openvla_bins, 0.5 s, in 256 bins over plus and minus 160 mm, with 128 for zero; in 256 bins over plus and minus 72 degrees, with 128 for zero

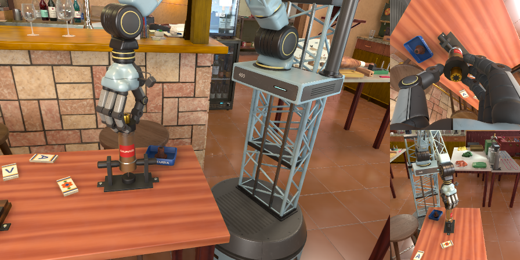R -202 -26 830, -6 90 43, -54 33 -77, 52, tips 0 -36 175, 30 27 176, 0 40 179, -30 28 177. Camera 570, 6 -90 -43

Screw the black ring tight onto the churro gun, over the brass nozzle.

129 129 127 122 206 165 63 128 128 128 128 128 128 128 128 128 128 128 128
